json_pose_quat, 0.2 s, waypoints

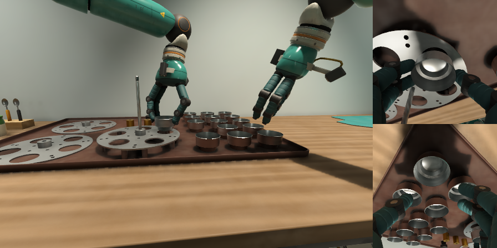R 614 53 86, 9 35 -93, -97 25 0, 58, tips 0 -37 145, 12 38 146, -12 38 146. L 544 295 67, -25 2 -97, -8 -100 0, 48, tips 0 33 145, 12 -32 147, -12 -32 147. Base. Head 27 13. Camera 177 43 149, 87 45 -22, 46 -89 0
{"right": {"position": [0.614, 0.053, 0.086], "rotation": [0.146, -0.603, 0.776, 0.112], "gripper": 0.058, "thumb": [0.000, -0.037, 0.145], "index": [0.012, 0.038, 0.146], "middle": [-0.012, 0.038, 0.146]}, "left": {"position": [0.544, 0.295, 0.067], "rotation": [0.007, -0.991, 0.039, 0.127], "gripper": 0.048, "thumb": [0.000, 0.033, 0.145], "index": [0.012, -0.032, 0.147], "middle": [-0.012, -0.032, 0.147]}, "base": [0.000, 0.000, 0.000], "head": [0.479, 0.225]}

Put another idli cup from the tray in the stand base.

{"right": {"position": [0.614, 0.050, 0.081], "gripper": 0.066, "thumb": [0.000, -0.042, 0.146], "index": [0.012, 0.041, 0.146], "middle": [-0.012, 0.041, 0.146]}, "left": {"position": [0.543, 0.295, 0.063], "rotation": [0.008, -0.991, 0.039, 0.127], "gripper": 0.033, "thumb": [0.000, 0.022, 0.143], "index": [0.012, -0.024, 0.145], "middle": [-0.012, -0.023, 0.145]}, "head": [0.478, 0.223]}
